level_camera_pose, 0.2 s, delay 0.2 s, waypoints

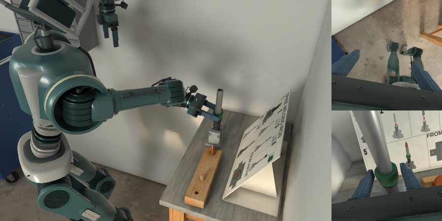R 209 747 1055, 90 27 -35, -37 1 -93, 56. L -248 498 1278, 0 100 0, 48 0 -88, 110. Base. Camera 894, -1 57 82, 100 1 0
R552687514590527465463501407056 L438624570500600500548500412110 B500500500

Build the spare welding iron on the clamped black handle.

R550687514590527465463501407061
